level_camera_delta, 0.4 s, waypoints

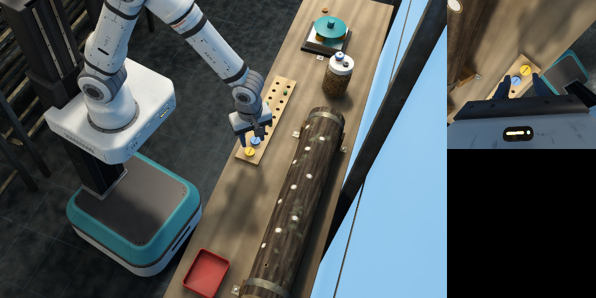R 90 1070 759, 11 99 -1, -94 10 -34, 46. Base. Camera 1161, 0 83 56, 100 0 0

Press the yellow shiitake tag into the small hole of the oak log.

R497521500502507512500 B500500500
